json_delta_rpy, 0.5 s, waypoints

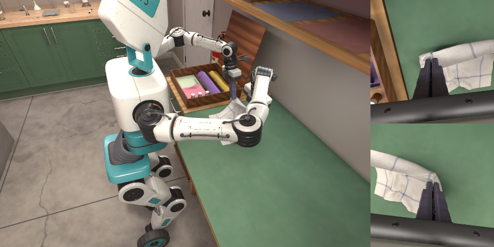R 540 -139 133, 13 19 -97, 14 -97 -18, 2. L 552 55 116, 12 -19 -97, -5 -98 18, 2. Base. Camera -36 -818 812, 25 71 -66, 94 -34 -1

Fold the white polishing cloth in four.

{"right": {"position": {"x": -17.8, "y": -2.1, "z": -6.0}, "rotation": {"roll": -0.1, "pitch": 0.4, "yaw": 0.6}, "grip": 0.00}, "left": {"position": {"x": -13.3, "y": -1.6, "z": -2.0}, "rotation": {"roll": 0.4, "pitch": 2.4, "yaw": -0.7}, "grip": 0.00}, "base": {"forward": 0.0, "left": -0.1, "turn_left": 0.0}}
